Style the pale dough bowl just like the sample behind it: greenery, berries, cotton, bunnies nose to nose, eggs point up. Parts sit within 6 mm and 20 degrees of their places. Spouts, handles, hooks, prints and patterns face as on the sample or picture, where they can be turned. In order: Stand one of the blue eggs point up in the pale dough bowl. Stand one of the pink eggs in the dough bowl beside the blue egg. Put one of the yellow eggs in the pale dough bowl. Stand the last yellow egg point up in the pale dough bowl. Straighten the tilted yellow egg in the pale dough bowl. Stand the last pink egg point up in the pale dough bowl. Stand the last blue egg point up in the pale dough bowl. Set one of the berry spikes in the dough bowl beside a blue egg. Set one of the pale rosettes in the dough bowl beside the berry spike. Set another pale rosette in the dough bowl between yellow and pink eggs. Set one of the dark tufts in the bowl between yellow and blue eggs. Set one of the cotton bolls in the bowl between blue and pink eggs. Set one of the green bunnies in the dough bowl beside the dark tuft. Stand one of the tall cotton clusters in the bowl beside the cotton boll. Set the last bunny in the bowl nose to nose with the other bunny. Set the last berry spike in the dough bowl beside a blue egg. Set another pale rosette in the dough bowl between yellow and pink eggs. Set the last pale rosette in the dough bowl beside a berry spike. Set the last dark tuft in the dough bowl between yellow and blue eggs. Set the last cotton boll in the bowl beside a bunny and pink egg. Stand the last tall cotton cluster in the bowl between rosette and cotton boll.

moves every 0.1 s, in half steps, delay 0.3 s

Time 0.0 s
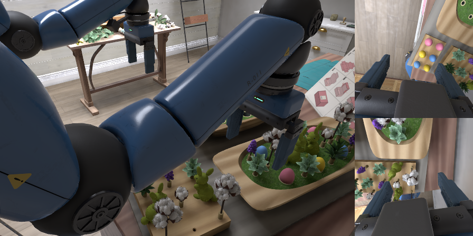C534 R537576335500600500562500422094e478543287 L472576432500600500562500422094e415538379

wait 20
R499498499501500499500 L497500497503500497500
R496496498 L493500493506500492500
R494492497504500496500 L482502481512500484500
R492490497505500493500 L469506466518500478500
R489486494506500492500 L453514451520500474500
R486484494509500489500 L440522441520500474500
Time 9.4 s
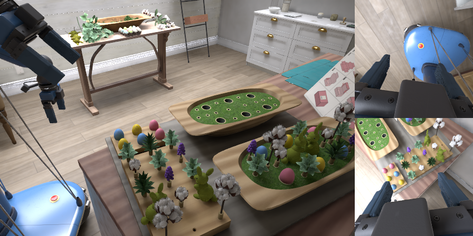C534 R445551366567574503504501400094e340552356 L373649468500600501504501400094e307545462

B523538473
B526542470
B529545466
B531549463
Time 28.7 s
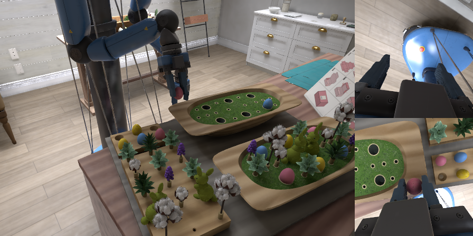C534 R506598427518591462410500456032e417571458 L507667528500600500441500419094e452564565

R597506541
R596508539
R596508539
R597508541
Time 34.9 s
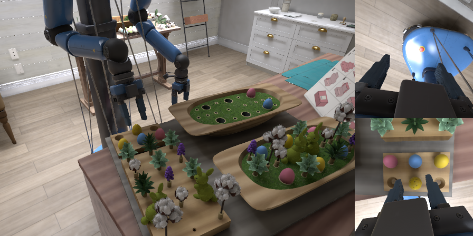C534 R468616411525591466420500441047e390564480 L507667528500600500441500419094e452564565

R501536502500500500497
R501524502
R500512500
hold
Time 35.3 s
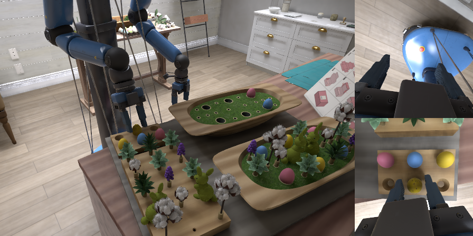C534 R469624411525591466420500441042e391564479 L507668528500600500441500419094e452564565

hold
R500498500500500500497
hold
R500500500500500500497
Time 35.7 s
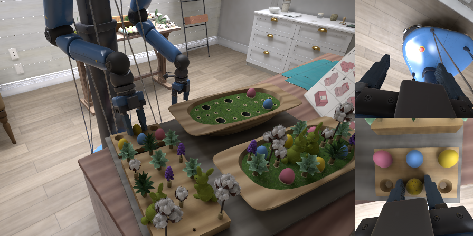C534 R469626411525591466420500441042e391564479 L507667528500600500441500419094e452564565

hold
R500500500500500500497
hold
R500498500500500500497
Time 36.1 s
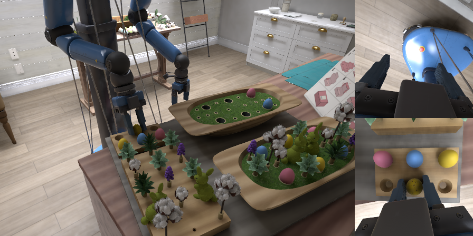C534 R469626411525591466420500441036e391564479 L507667528500600500441500419094e452564565

hold
hold
hold
R500486500
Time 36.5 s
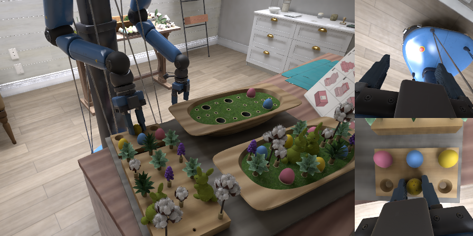C534 R469626411525591466420500441032e391564479 L507667528500600500441500419094e452564565

R501470502
R511446504
R526426503
R552426505
R576438509
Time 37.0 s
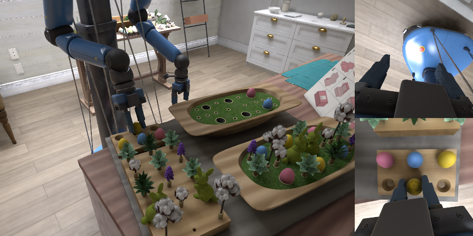C534 R469623411525591466420500441032e391564479 L507667528500600500441500419094e452564565

R593454512
R602468512
R605480512
R604488515
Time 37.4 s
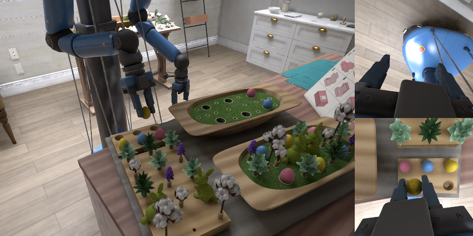C534 R479608412525590466420500441032e396567470 L507667528500600500441500419094e452564565

R604492515
R606494514
R606494514
R606496514
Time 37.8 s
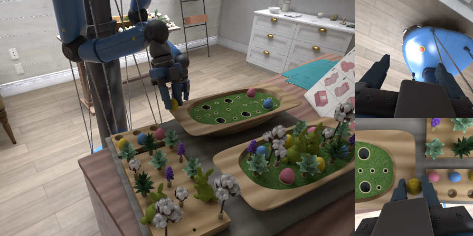C534 R502603415525591466419499441032e414571459 L507667528500600500441500419094e452564565

R605498512
R603498513
R604500515
R603504513
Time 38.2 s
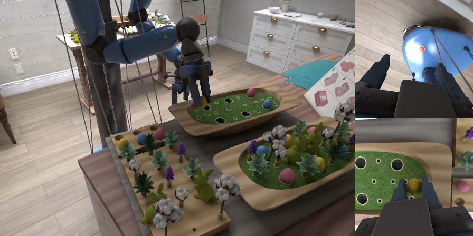C534 R526602418525591466419499441032e436570454 L507667528500600500441500419094e452564565

R598510513
R587514512
R560518508
R530518503
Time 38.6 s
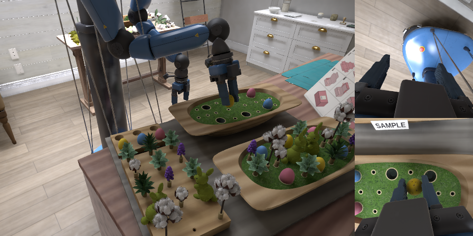C534 R549602421525591466419499441032e457563452 L507667528500600500441500419094e452564565

R510512502
hold
hold
hold
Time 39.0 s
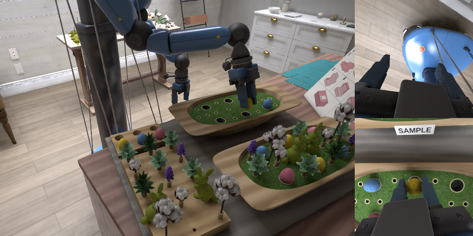C534 R563606423524591466419499441032e469557452 L507668528500600500441500419094e452564565

R501508497
R500516496
R499520498
R498522501502500499500
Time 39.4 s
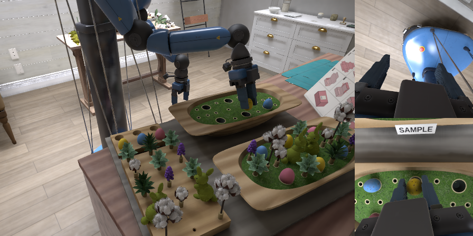C534 R563606423525591466420500441032e469557452 L507667528500600500441500419094e452564565

R498520501
R499514498500500500515
R500506500
hold
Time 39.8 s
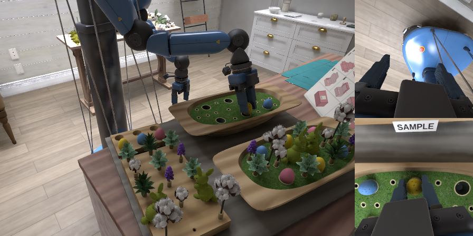C534 R563611423525591466420500441032e469557452 L507668528500600500441500419094e452564565

hold
hold
hold
hold
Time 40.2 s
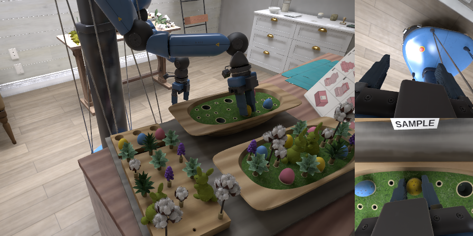C534 R563613423525591466420500441038e469557452 L507668528500600500441500419094e452564565

hold
R500486500
R499470498
R495454498
R482446496
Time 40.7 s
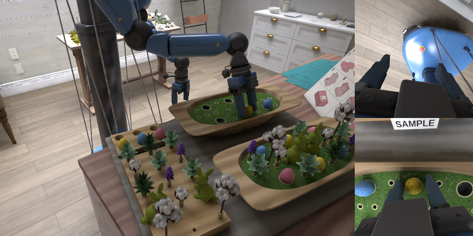C534 R563612423525591466420500441047e469557452 L507668528500600500441500419094e452564565

R453454488501500502500
R426468477504500503500
R407484471504500504500
R398496466504500504500
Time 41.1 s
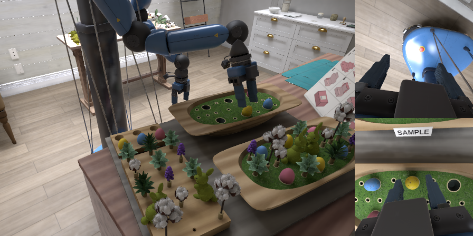C534 R560602422525591466420500440047e467557452 L507668528500600500441500419094e452564565

R394504468
R394508468504500503500
R397510469504502504500
R397512469503502505500
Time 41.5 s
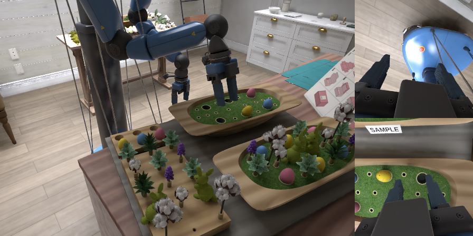C534 R540599415523592469420500440047e453565450 L507667528500600500441500419094e452564565

R397516469503500505500
R396516467504500504500
R397516469504500503500
R397518469504500503500
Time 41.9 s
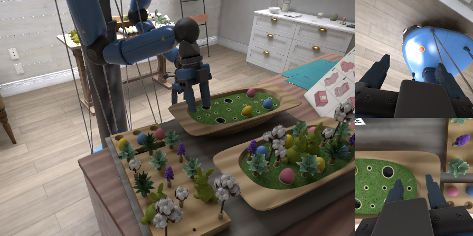C534 R517601409521594472420500440047e435570452 L507668528500600500441500419094e452564565

R397520469504500504500
R399520468
R400522470502502504500
R400524470503502505500
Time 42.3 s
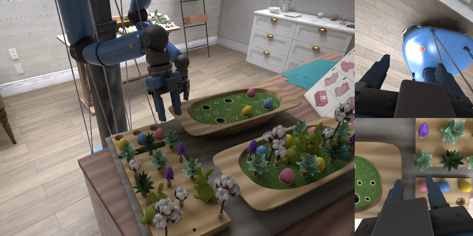C534 R494605402519595476420501440047e420571457 L507667528500600500441500419094e452564565

R407528471504500504500
R418530474
R442530482502500504500
R469524491
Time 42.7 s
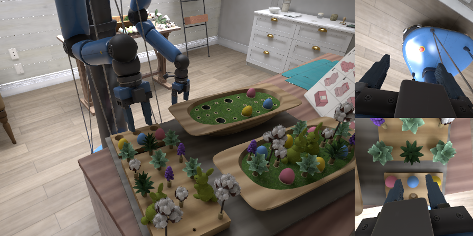C534 R472610395517596478420500441047e411570466 L507667528500600500441500419094e452564565

R489514496
hold
hold
hold
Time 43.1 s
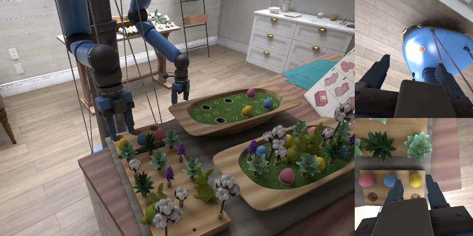C534 R461616392516597480420500440047e411570471 L507667528500600500441500419094e452564565

R500508500500500500497
R500520500
R500534500
R500542500
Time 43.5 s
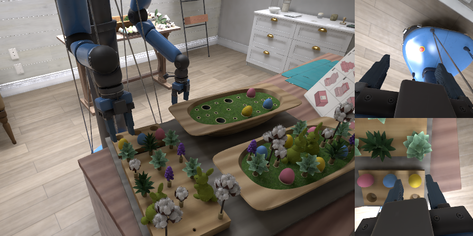C534 R461616392515597479420500440047e411570472 L507667528500600500441500419094e452564565

R500536500
R500524500497502499497
R500512500
R499502503500500500500
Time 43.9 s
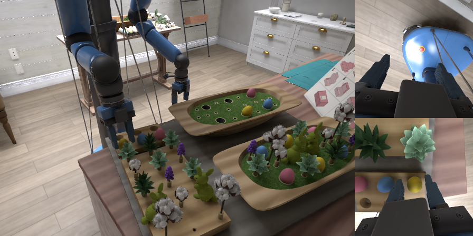C534 R461624392515597480420500440044e411570472 L507667528500600500441500419094e452564565

R500498500
R500498500500500500497
hold
R500500500500500500497
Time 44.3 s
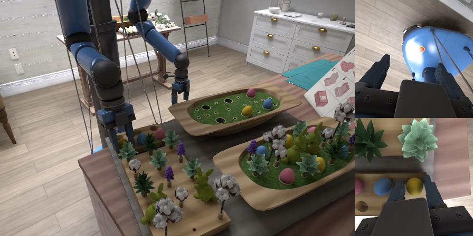C534 R461626392515597479419500441041e410570473 L507667528500600500441500419094e452564565

hold
R500500500500500500497
hold
R500500500500500500497
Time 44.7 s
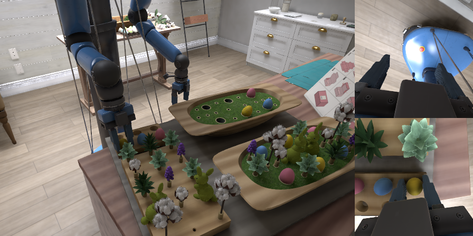C534 R461627392515597479419500441035e410570473 L507667528500600500441500419094e452564565

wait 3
R500486500
R503470501
R510450506
R525434514500498500500
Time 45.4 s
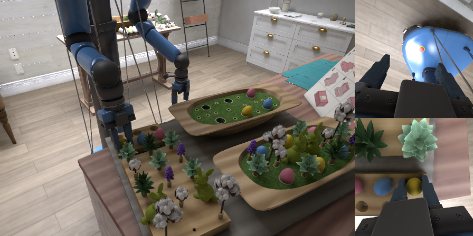C534 R461627392515597479419500441032e410570473 L507667528500600500441500419094e452564565

R547434528502496499500
R567444540502496499500
R580458547501496502500
R586470551500494500500
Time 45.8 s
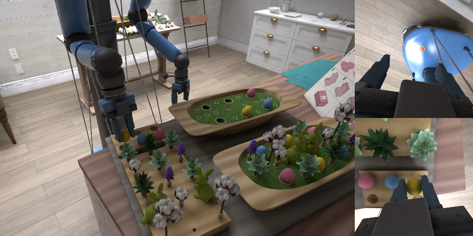C534 R463616393515596479420500440032e410570471 L507667528500600500441500419094e452564565

R589478554502494499500
R589484554502496499500
R589490554502496499500
R589494554502494499500
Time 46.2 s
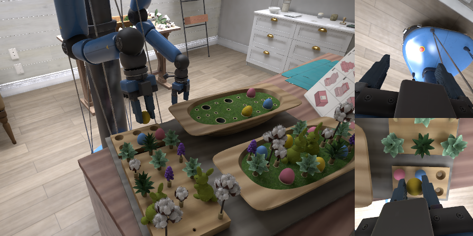C534 R480606403516597479422499438032e411571464 L507667528500600500441500419094e452564565

R589496554500494500500
R592498554500494500500
R592500554502494499500
R589500554502496499500
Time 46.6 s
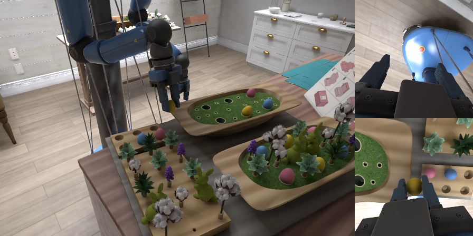C534 R499604415516597480424500435032e420571457 L507667528500600500441500419094e452564565

R589500554502496499500
R589500554502494499500
R589502554499494498500
R589504552499494498500
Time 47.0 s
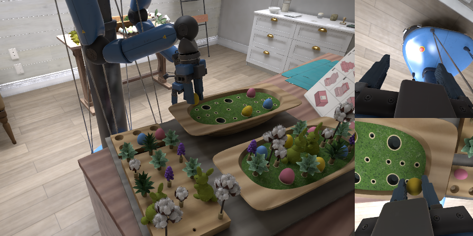C534 R519603427517597481426499432032e435570454 L507667528500600500441500419094e452564565

R583506550502494499500
R574508546502496499500
R554512531
R530512516
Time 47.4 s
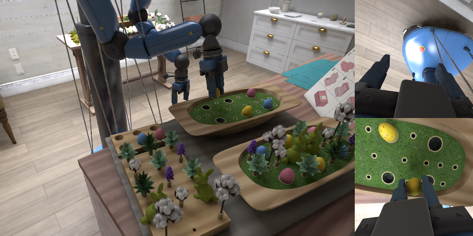C534 R539604439518597481429499429032e451566455 L507667528500600500441500419094e452564565

R512506505
R501502502500498500500
hold
hold
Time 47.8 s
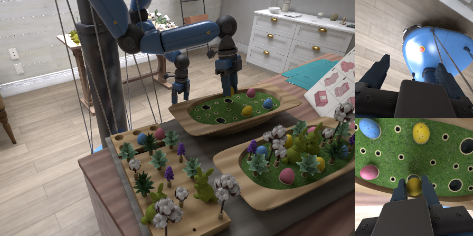C534 R552607446518597482430500428032e462561457 L507668528500600500441500419094e452564565

R500508500501500497500
R498516501
R496522502
R498524501
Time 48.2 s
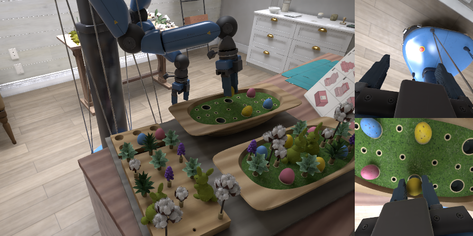C534 R552607446518597482431500428032e462561457 L507667528500600500441500419094e452564565

R500520500
R500514500500500500515
hold
R500502500
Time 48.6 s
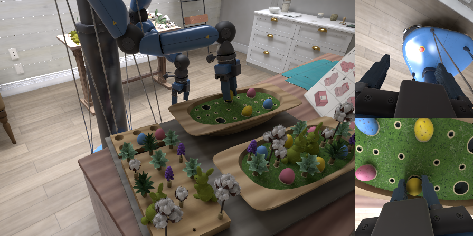C534 R551611446519597483431501428032e461561457 L507667528500600500441500419094e452564565

hold
hold
hold
hold
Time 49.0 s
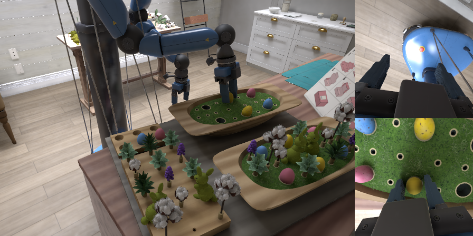C534 R551613446519597483431500428048e461562457 L507668528500600500441500419094e452564565

hold
R500486500
R499470498
R502452495
R508444485496500497500
R521454458488500490500
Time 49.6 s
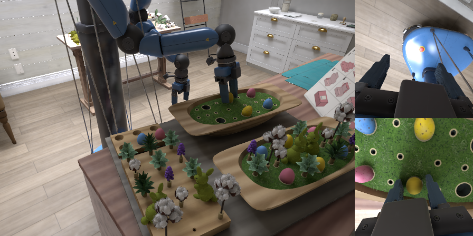C534 R552612446519597483431501428047e461561457 L507668528500600500441500419094e452564565

R534470429483500484500
R542484414481500480500
R543498416481500480500
R529506438487500487500
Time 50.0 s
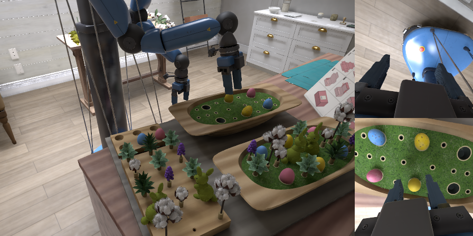C534 R554602442522595479431500428047e462561456 L507668528500600500441500419094e452564565

R518508464491500491500
R508506485
hold
hold
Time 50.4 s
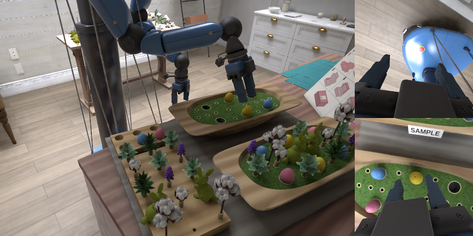C534 R562601425534588468431500428047e463560453 L507667528500600500441500419094e452564565

R498512501499500503497
R500524500500500509500
R501538502500500513500
R501544502500500518500
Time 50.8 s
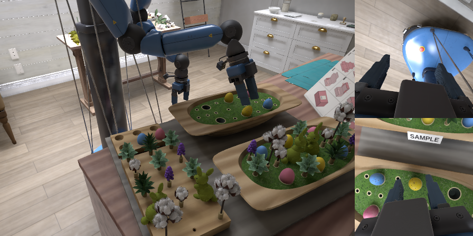C534 R563601423536587466431500428047e463560452 L507668528500600500441500419094e452564565

R501536502500500513500
R501522502500500509497
R498512501
hold
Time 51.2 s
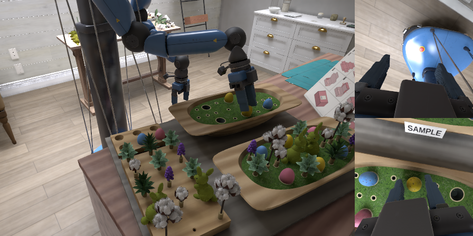C534 R563609423527590465431493428044e468557452 L507667528500600500441500419094e452564565

hold
R500498500500500500497
hold
R500498500500500500497
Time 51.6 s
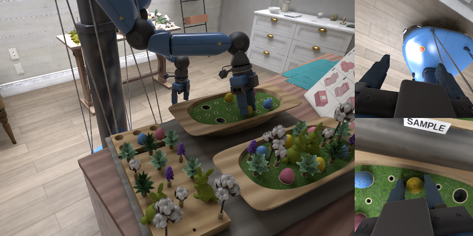C534 R563613423524591465432490428041e470556452 L507668528500600500441500419094e452564565

hold
R500500500500500500497
hold
R500500500500500500497
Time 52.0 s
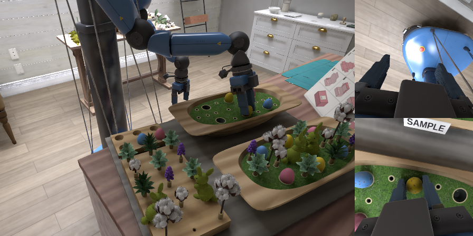C534 R563612423524591465432490428035e470556452 L507668528500600500441500419094e452564565

hold
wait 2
R500500500501500497500
R500498500501500493500
R499498498500500491500
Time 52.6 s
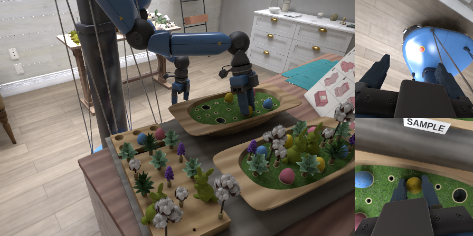C534 R563612423523591465432490428032e470556452 L507668528500600500441500419094e452564565

R499498498499500489500
R500496500501500488500
R500496500501500488500
R500500500500500487500
